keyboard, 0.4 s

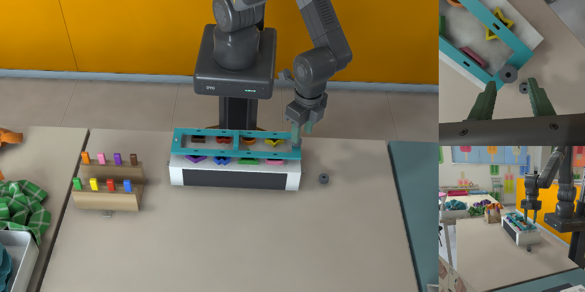R 214 969 925, 0 100 0, 73 0 69, 41. Base. Camera 1125, 0 74 67, 100 0 0

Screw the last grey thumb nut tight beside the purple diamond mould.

> d38 f43 s21 q32 z2
